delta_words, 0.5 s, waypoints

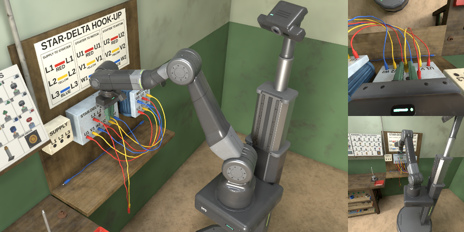R -281 856 1229, -7 100 4, -56 0 -83, 12. Base. Camera 1903, 0 57 82, 100 0 0

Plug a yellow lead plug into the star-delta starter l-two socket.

R left 13 down 6 away 8 tipaway 0 close 12 B500500500
